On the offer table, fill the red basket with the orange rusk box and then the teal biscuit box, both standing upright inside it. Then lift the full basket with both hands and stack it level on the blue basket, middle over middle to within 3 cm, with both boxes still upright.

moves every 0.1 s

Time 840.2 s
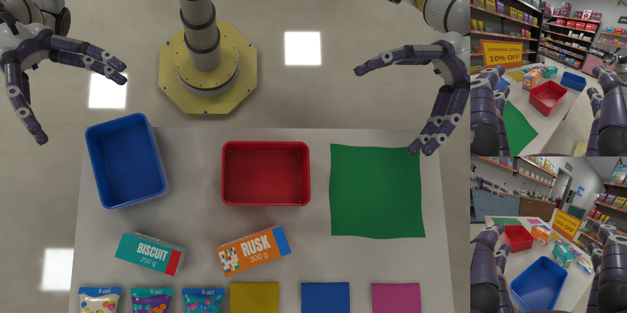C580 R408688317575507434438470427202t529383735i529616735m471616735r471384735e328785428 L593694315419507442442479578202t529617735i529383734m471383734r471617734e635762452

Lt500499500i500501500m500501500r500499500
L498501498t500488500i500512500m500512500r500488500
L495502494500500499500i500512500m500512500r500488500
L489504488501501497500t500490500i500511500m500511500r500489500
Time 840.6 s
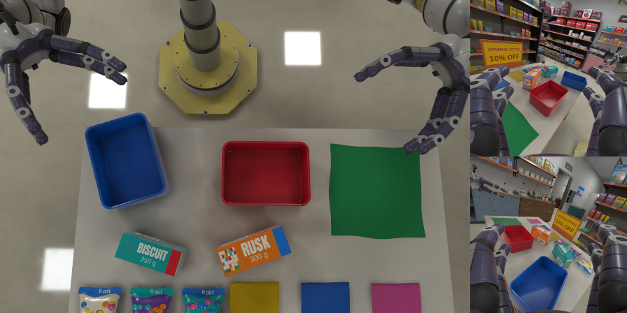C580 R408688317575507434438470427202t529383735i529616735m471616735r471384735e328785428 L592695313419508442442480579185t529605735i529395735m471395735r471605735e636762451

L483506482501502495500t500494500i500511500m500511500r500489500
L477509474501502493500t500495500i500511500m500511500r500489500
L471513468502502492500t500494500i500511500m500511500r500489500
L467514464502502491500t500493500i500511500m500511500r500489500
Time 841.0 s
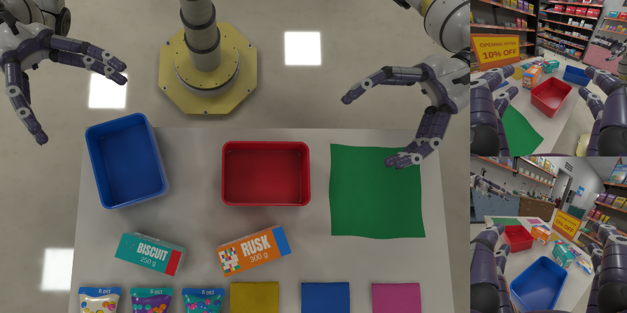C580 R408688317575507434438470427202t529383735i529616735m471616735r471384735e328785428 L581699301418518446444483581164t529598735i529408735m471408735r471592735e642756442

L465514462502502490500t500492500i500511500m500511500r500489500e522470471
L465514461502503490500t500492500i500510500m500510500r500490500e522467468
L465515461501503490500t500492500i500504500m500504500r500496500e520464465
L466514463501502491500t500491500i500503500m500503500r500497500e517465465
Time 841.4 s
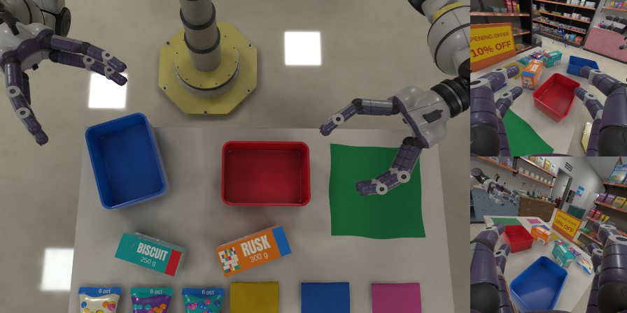C580 R408688317575507434438470427202t529383735i529616735m471616735r471384735e328785429 L565706284418531453447489584144t529587735i529418735m471418735r471582735e651741427

L468513465501501491500t500498500i500501500m500501500r500499500e514464464
L472512468501501492500t500498500i500510500m500510500r500490500e509469466
L476510473501501493500t500497500i500501500m500501500r500499500e508468471
L480508477500500495500t500493500i500507500m500507500r500493500e507471477
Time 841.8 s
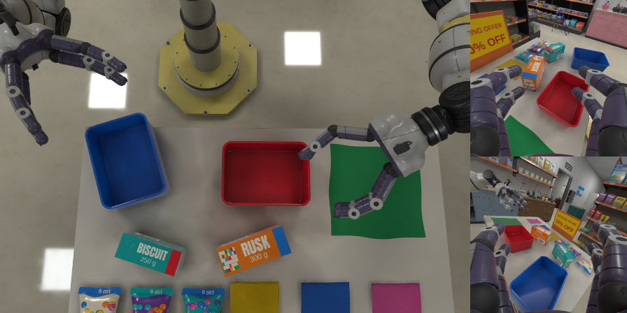C580 R408688317575507434438470427202t529383735i529616735m471616735r471384735e328785428 L554712271420542457450493586134t529582735i529423735m471423735r471577735e656726411

L481507479500500495500t500497500i500496500m500496500r500504500
L482508479500501495500
L482507480500501496500e486504471
L481507480500501496500e478516467
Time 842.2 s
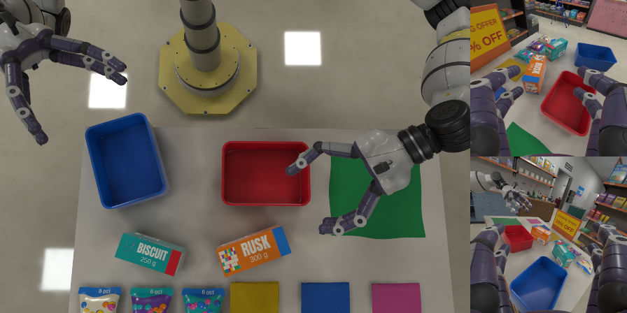C580 R408688317575507434438470427202t529383735i529616735m471616735r471384735e328785428 L546715263422547460452495588135t529580735i529420735m471420735r471580735e654721399

L481508479501501495500e472522465
L478510475501502494500e462527457
L471511469501503493500e456522449
L466514465502504492500e458508447
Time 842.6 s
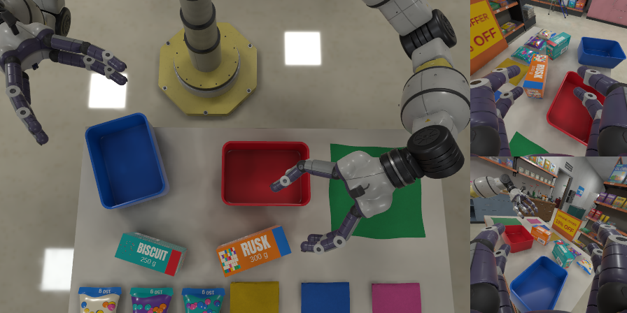C580 R408689317575507434438470427202t529383735i529616735m471616735r471384735e328785428 L536720251424555465457497590135t529580735i529420735m471420735r471580735e639731380

L464513462502504491500e462495448
L466512463502503491500e462490451
L466513463502503491500e460489454
L467513464501503491500e464484458
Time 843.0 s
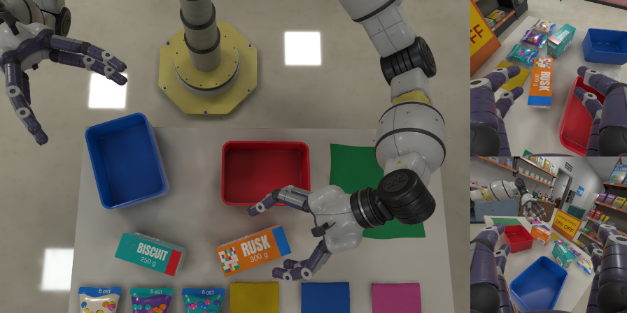C580 R408688317575507434438470427202t529383735i529616735m471616735r471384735e328785429 L521727236428565474464498593135t529580735i529420735m471420735r471580735e621728358

L472511470500502492500e472482467
L479507478500501494500e479486477
L486505485499500496500
L492504491499499497500
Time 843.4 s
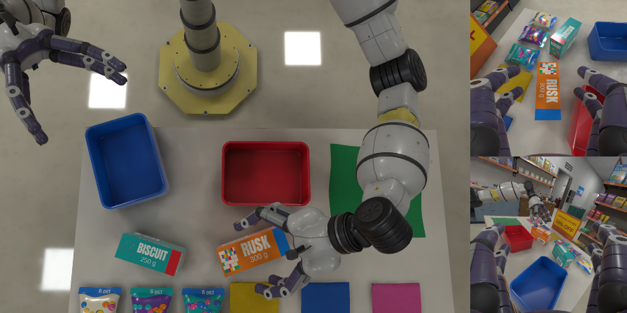C580 R408689317575507434438470427202t529383735i529616735m471616735r471384735e328785428 L513730227433570477467499595135t529580735i529420735m471420735r471580735e610721346

L497501496
hold
hold
hold
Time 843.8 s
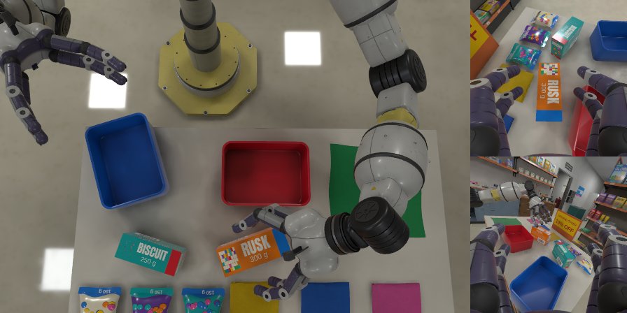C580 R408688317575507434438470427202t529383735i529616735m471616735r471384735e328785428 L513730226434571476466500594135t529580735i529420735m471420735r471580735e609721345

L498504499t500489500i500509500m500509500r500491500
L496509499t500487500i500512500m500512500r500489500
L494517497i500512500m500512500r500488500
L492522496t500495500i500512500m500512500r500488500
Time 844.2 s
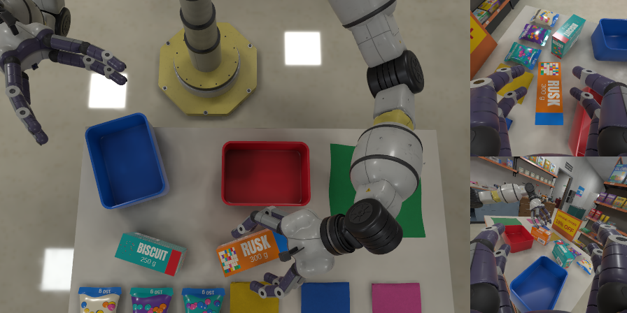C580 R408688317575507434438470427202t529383735i529616735m471616735r471384735e328785428 L511735225434571476466500594111t529568735i529432735m471432735r471569735e608722345

L492525496i500505500m500505500r500495500
L493523497t500497500i500505500m500505500r500495500
L496519499t500496500i500503500m500503500r500497500
L498515500t500495500
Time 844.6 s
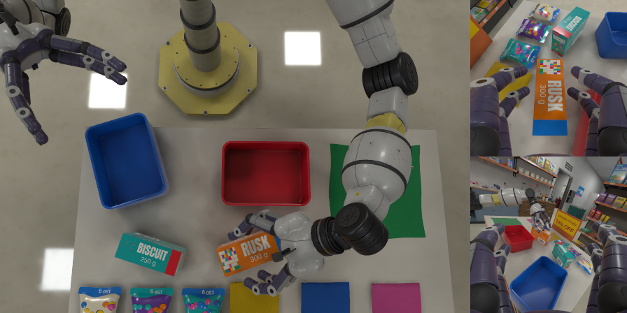C580 R408688317575507434438470427202t529383735i529616735m471616735r471384735e328785428 L509744224433571476467500594100t529564735i529438735m471438735r471562735e607726346

L499510500t500498500i500503500m500503500r500497500
L500505500t500493499i500511499m500511499r500489499
L500502500t500499500i500501500m500501500r500499500
Li500498500m500498500r500502500
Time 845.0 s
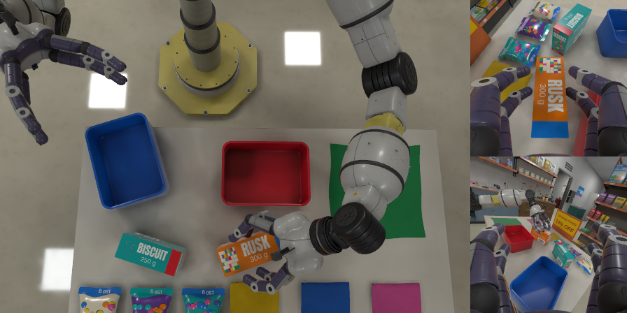C580 R408688317575507434438470427202t529383735i529616735m471616735r471384735e328785428 L508747224433571476466500594091t529560735i529443734m471443734r471557735e607728347

Lt500494500i500505500m500505500r500501500
Lt500488500i500512500m500512500r500499500
Lt500488500r500499500
Lt500499500i500501500m500501500r500498500
